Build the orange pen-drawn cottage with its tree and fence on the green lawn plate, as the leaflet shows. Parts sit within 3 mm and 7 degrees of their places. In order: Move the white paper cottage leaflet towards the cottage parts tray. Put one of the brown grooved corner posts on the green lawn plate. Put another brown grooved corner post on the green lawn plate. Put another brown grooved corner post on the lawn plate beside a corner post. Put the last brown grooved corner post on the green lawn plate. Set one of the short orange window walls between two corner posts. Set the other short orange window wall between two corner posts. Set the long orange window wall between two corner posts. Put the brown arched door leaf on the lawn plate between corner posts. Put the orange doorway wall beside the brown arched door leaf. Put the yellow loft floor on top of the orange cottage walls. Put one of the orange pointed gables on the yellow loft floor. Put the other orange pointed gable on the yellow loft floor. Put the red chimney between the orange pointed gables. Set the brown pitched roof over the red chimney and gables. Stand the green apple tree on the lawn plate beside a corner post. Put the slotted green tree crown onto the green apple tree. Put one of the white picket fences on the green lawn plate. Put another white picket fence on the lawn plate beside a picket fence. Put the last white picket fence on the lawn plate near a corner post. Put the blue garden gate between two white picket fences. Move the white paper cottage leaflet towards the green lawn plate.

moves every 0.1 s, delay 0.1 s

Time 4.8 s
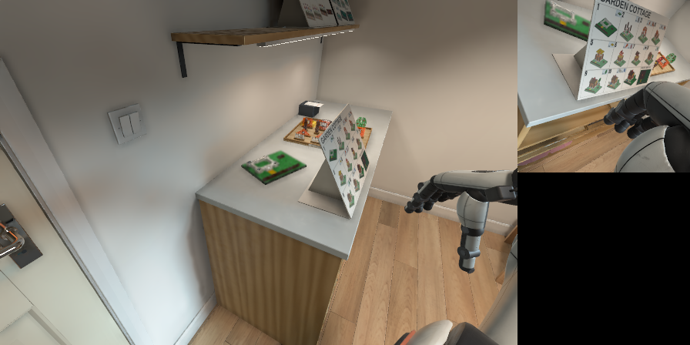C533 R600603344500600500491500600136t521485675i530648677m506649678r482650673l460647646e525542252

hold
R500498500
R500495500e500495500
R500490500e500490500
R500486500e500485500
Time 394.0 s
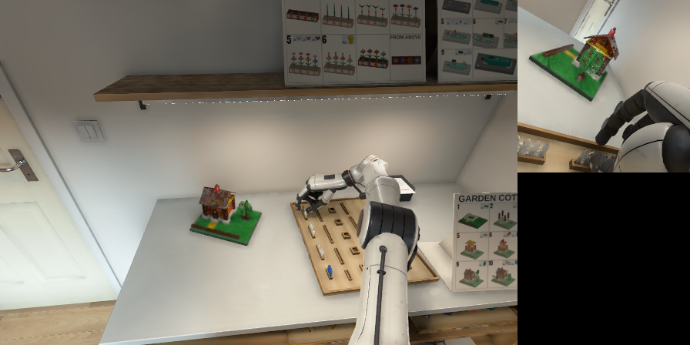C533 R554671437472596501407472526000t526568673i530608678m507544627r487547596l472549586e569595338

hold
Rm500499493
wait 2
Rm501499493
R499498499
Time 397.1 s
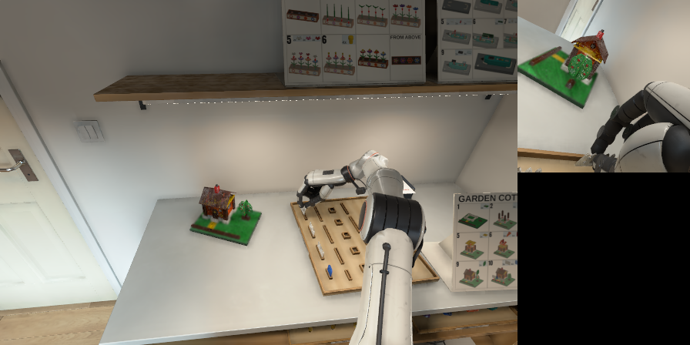C533 R550663436473596499412476540000t522571672i531587675m507549612r487547596l472549586e565584334

R485492494491515498500
R487493494491515497500
R486493495491515496500
R486494495491515495500
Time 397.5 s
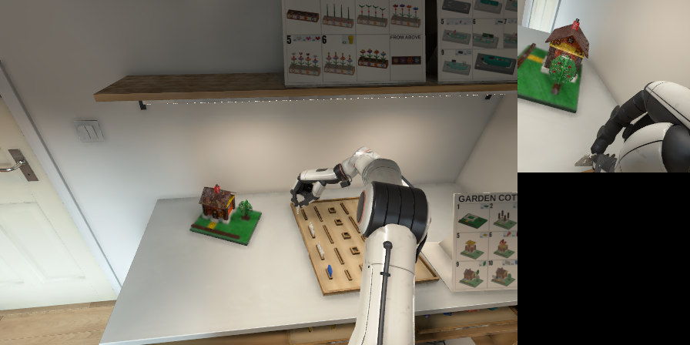C533 R545661434476597491421485560000t522571672i531587675m507549612r487547596l472549586e561576329

R487495495491515494500
R488495495491515494500
R488495495492515493500
R487495495493515492500
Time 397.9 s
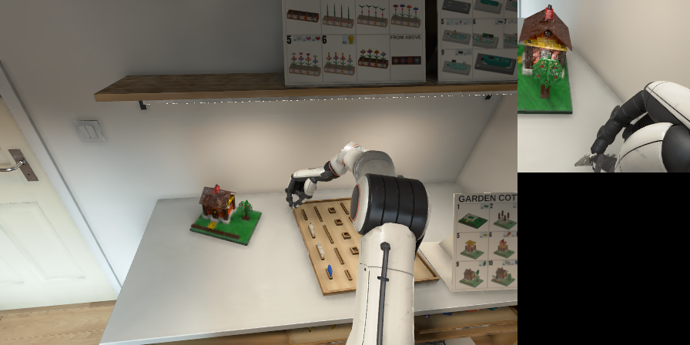C533 R539659431481596481439504579000t522571672i531587675m507549612r487547596l472549586e553567323

R486494495494515492500
R486494495495516492500
R486495494497516491500
R487495493499515491500
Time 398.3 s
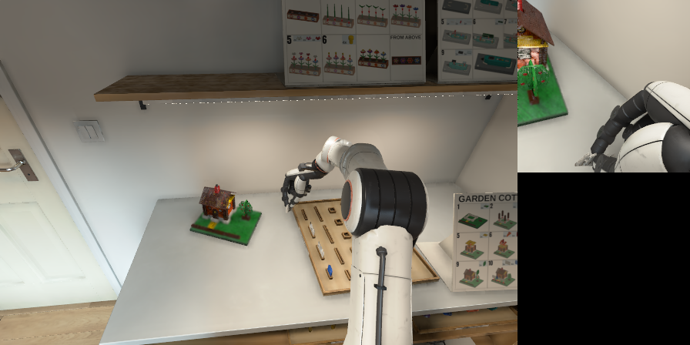C533 R534658429488596477462517591000t522571672i531587675m507549612r487547596l472549586e547560317

R486494493500515491500
R486494493502516491500
R486495492503516491500
R487495492505516492500
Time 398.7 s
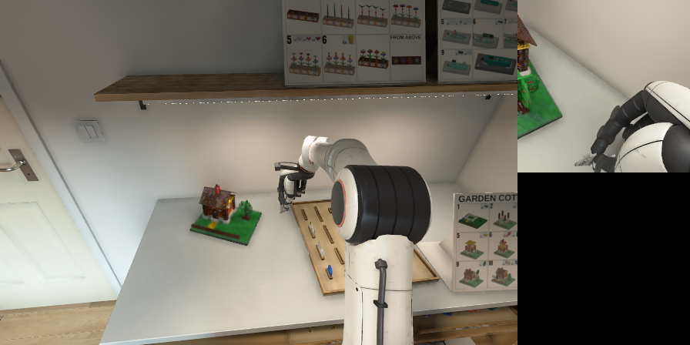C533 R529656426495598480487519597000t522571672i531587675m507549612r487547596l472549586e540554309

R487495492507516492500
R487495492508514493500
R488496492508513494500
R488497492508513494500
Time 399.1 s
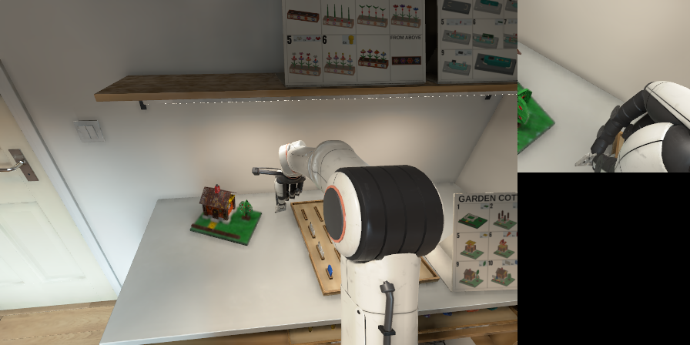C533 R524654424500600491509509599000t522571672i531587675m507549612r487547596l472549586e536550302

R489497493509513495500
R489496492509514496500
R488496492510514497500
R487496492510515497500
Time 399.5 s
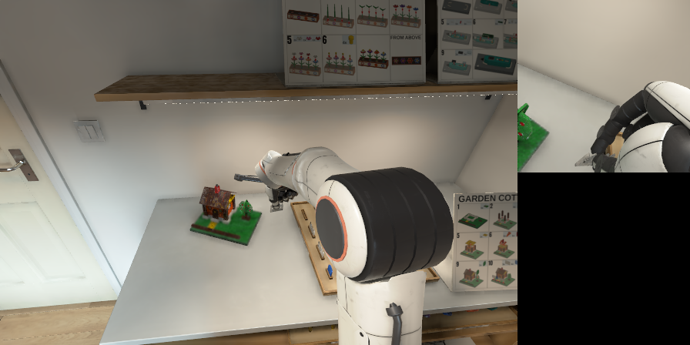C533 R519653422505600504529495596000t522571672i531587675m507549612r487547596l472549586e532547295

R487497491510515497500
R487497491510515498500
R485496491510516498500
R481495489509515499500
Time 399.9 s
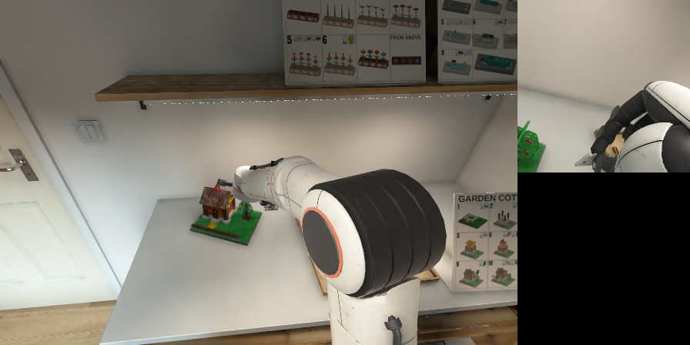C533 R513651419510598519550479584000t522571672i531587675m507549612r487547596l472549586e528546292

R476493487506513499500
R469491484503509499500
R460488481
R456487478
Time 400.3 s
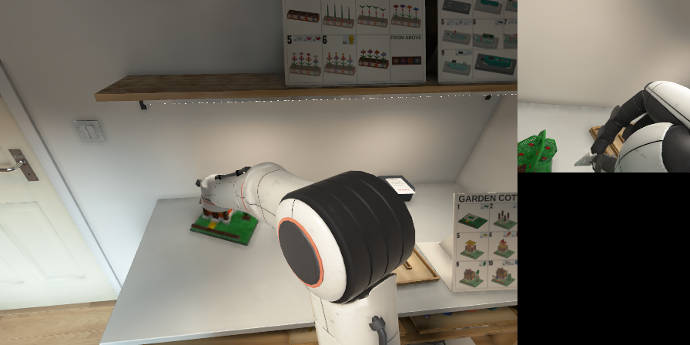C533 R501647414515596526562471573000t522571672i531587675m507549612r487547596l472549586e523547292

R457487478499501500500
R462488481
R469491485
R478494489
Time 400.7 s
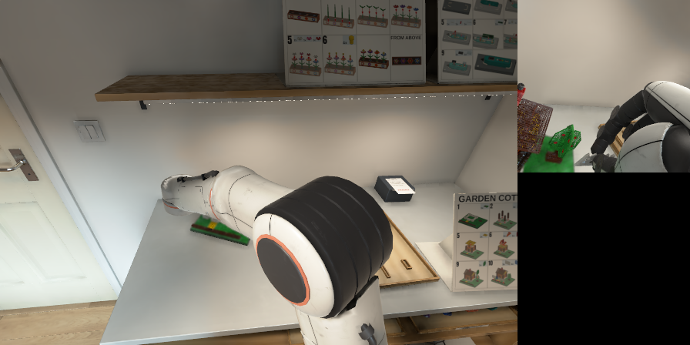C533 R483642405515595526563470572000t522571672i531587675m507549612r487547596l472549586e517547289

R486496492
R494497495
hold
hold
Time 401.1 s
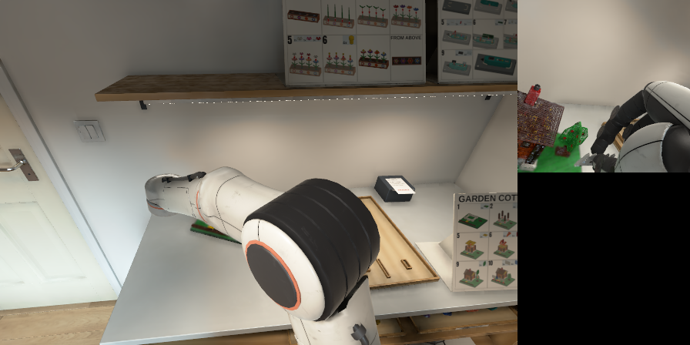C533 R477640403515596525563471572000t522571672i531587675m507549612r487547596l472549586e515548289

hold
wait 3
R502498499
hold
hold
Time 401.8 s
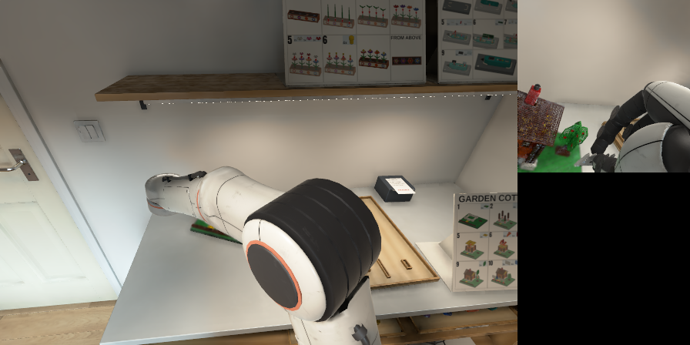C533 R477640403515596525563471572000t522571672i531587675m507549612r487547596l472549586e515548289

hold
R500502500499501500500
R500504500498502499500
R500507501496504499500
R499510502494506498500
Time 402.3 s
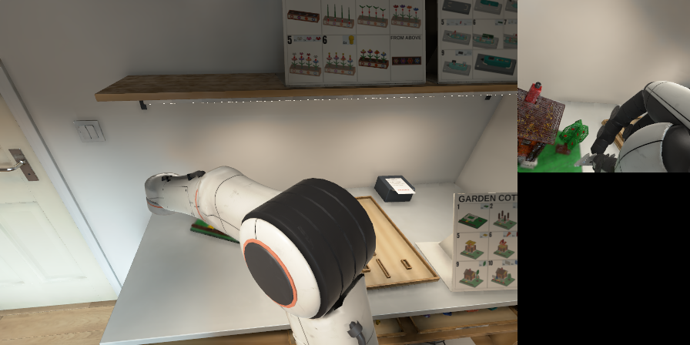C533 R477642403516596522564472572000t522571672i531587675m507549612r487547596l472549586e513549291

R499513503492509497500
R498517503491510496500
R499525502492508497500
R500533501495506498500
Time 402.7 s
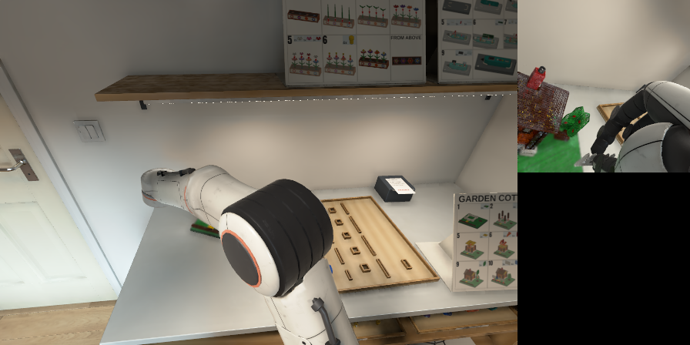C533 R476649403523597508572477566000t522571672i531587675m507549612r487547596l472549586e505557301

R501533500498503499500
R501528499
R501519499
R501510500
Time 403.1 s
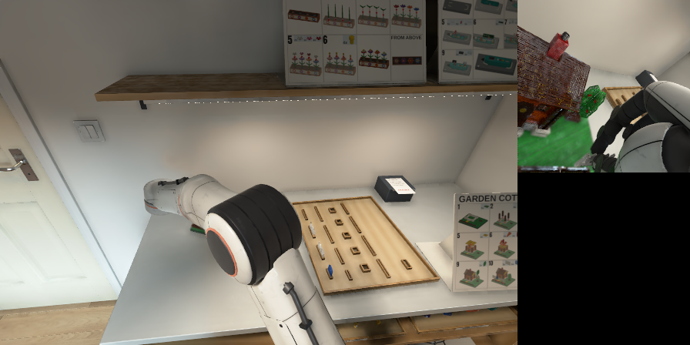C533 R476662403525597504574479563000t522571672i531587675m507549612r487547596l472549586e501562306

R501503499
R501501499
hold
hold
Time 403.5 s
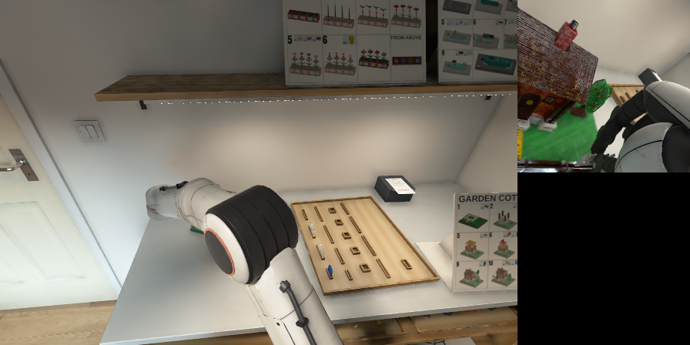C533 R476664403525597504574479564000t522571672i531587675m507549612r487547596l472549586e501562306

hold
R501500500
R500501500
R500501500
R501500500
R501500500
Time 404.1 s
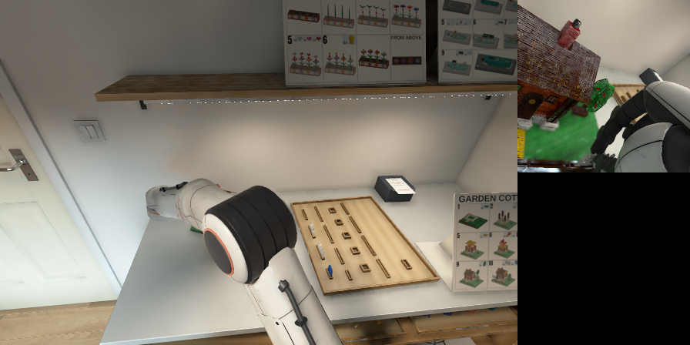C533 R476665403525597504574479564000t522571672i531587675m507549612r487547596l472549586e500563306

R501500500
R501500500
R502500500
R501500500
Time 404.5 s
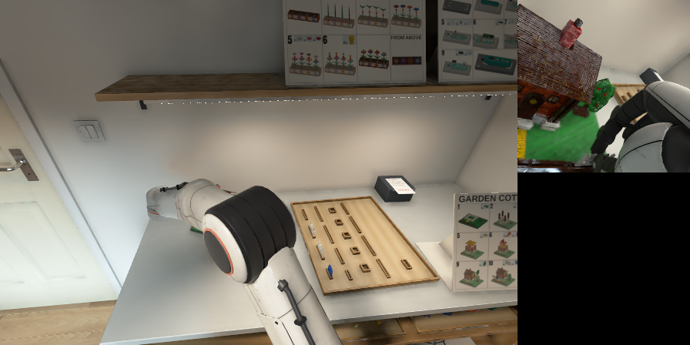C533 R476666404524597504574479564000t522571672i531587675m507549612r487547596l472549586e500563307

R501500500
R500500499500500501500
R500500499
R500500500501500501500
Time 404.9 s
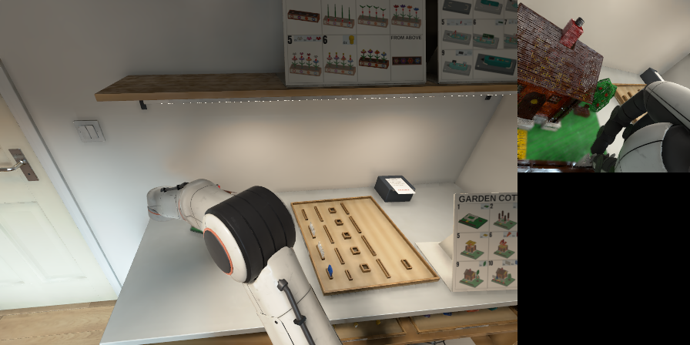C533 R476666404524597504574479564000t522571672i531587675m507549612r487547596l472549586e500563307

R499500500501500502500
R501500499501500503500
R503500498502500504500
R503500498502500505500
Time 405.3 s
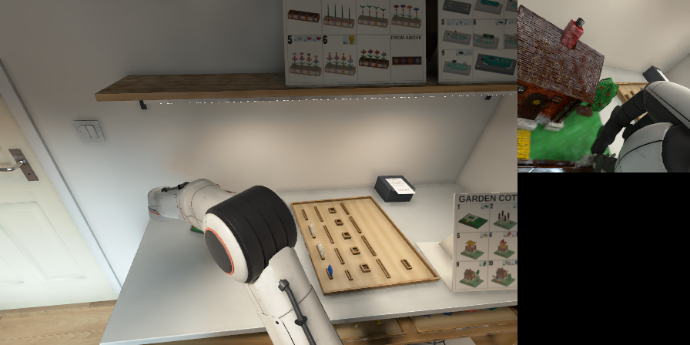C533 R476667404521598505575481563000t522571672i531587675m507549612r487547596l472549586e501562306

R503500498502500506500
R504502498502500506500
R504503498501500505500
R503503498501500503500
